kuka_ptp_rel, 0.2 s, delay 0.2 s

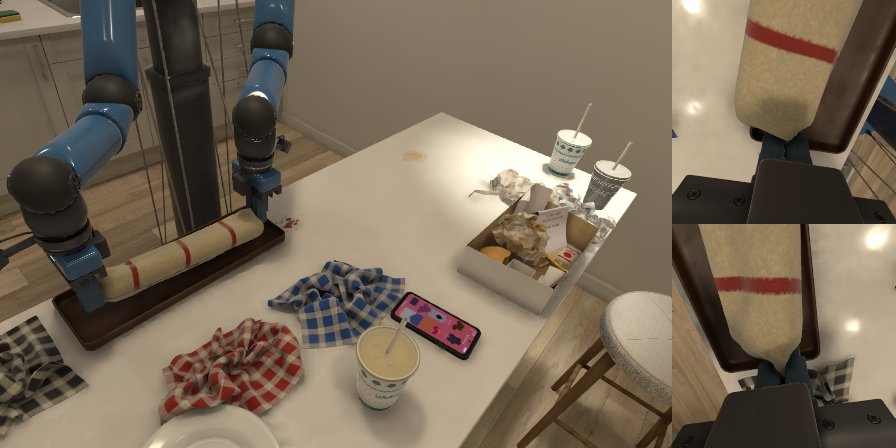R joints 40 24 77 0 -101 -129, 468 -538 989, 0 0 -100, 100 -1 0, 9. L joints -46 38 54 0 -92 -44, 474 -199 989, 0 0 -100, -100 0 0, 7. Torso joints 838. Base. Camera 1043 -650 1560, -49 61 -63, 73 67 9

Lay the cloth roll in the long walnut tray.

R: PTP_REL {A1 -0.06, A2 0.06, A3 -1.14, A4 -0.01, A5 1.08, A6 0.05}
R: GRIP(5.8)
L: PTP_REL {A1 0.01, A2 -0.06, A3 -1.04, A4 0.01, A5 1.10, A6 -0.01}
L: GRIP(5.2)
